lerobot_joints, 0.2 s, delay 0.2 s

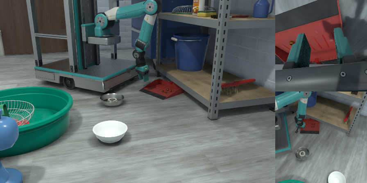R joints -6 69 136 -13 -32 -63, 488 -19 98, 10 20 -97, -89 46 0, 43. Torso joints 85. Camera 1277 -1507 607, -46 82 -34, 87 49 0
{"j1.pos": -6.1, "j2.pos": 69.0, "j3.pos": 136.1, "j4.pos": -13.0, "j5.pos": -31.7, "j6.pos": -62.7, "grip.pos": 46, "t1.pos": 84.8}

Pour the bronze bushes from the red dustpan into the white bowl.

{"j1.pos": -24.8, "j2.pos": 70.4, "j3.pos": 128.7, "j4.pos": -15.2, "j5.pos": -32.0, "j6.pos": -50.2, "grip.pos": 44, "t1.pos": 84.8}
